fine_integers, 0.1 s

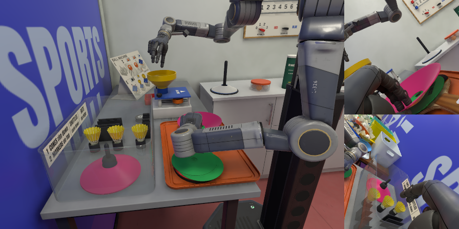R 431 -284 283, 22 31 -93, 30 88 36, 96, tips 15 -9 124, 24 102 125, 7 102 125, -10 41 65, -22 39 59. L 300 -37 55, -22 -63 -74, 21 71 -67, 2, tips 15 -36 124, 23 -53 125, 6 -52 126, -10 -40 65, -21 -39 58. Base. Camera 450 653 435, -7 -91 -40, -100 9 -3
43085,-28407,28256,5008,28904,5180,9558,1479,-868,12409,2354,10213,12543,676,10167,12538,-995,4075,6541,-2153,3887,5914,30028,-3706,5506,-4199,-27868,10677,181,1519,-3590,12395,2330,-5314,12533,616,-5228,12551,-1015,-3992,6484,-2112,-3901,5826,0,0,0

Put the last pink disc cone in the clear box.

42854,-26611,28788,5654,30032,6172,9557,1485,-867,12425,2347,10207,12545,670,10188,12537,-997,4078,6558,-2128,3888,5915,30008,-3730,7962,-4196,-27874,10663,0,1619,-4690,12095,2230,-4814,12333,616,-4528,12251,-1015,-3992,6184,-2012,-3901,5526,3,-1,0
